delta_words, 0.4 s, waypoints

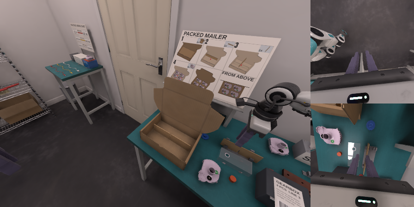R 384 451 279, -1 100 0, 61 1 79, 25. L -399 323 127, 0 100 0, -81 0 58, 25. Base. Head 0 39. Camera 563, 0 64 77, 100 0 0

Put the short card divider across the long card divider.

R right 15 down 4 away 17 tipright 1 L right 0 B500500500
